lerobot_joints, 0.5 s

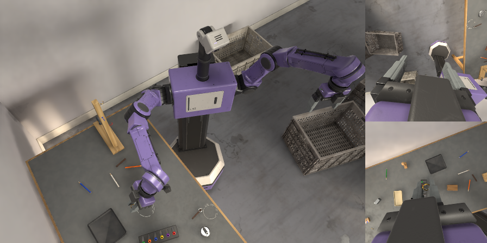R joints 131 23 44 47 -39 -118 121, 645 -400 458, 13 -52 -84, -96 -29 2, 19. L joints 165 4 -26 48 73 -159 45, 432 399 641, 0 0 -100, 0 -100 0, 94. Torso joints 787. Base. Camera 961 -252 1503, -54 9 -84, 17 99 -1
{"right_j1.pos": 130.8, "right_j2.pos": 23.0, "right_j3.pos": 44.3, "right_j4.pos": 47.1, "right_j5.pos": -38.8, "right_j6.pos": -117.6, "right_j7.pos": 120.6, "right_grip.pos": 20, "left_j1.pos": 164.8, "left_j2.pos": 4.1, "left_j3.pos": -26.0, "left_j4.pos": 47.8, "left_j5.pos": 72.6, "left_j6.pos": -158.6, "left_j7.pos": 44.5, "left_grip.pos": 100, "t1.pos": 786.6, "forward.pos": 0.0, "left.pos": 0.0, "turn_left.pos": 0.0}

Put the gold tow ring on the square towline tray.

{"right_j1.pos": 130.2, "right_j2.pos": 36.1, "right_j3.pos": 38.1, "right_j4.pos": 60.4, "right_j5.pos": -42.8, "right_j6.pos": -105.9, "right_j7.pos": 138.2, "right_grip.pos": 17, "left_j1.pos": 164.8, "left_j2.pos": 4.1, "left_j3.pos": -26.1, "left_j4.pos": 47.9, "left_j5.pos": 72.5, "left_j6.pos": -158.4, "left_j7.pos": 44.4, "left_grip.pos": 100, "t1.pos": 786.8, "forward.pos": 0.0, "left.pos": 0.0, "turn_left.pos": 0.0}
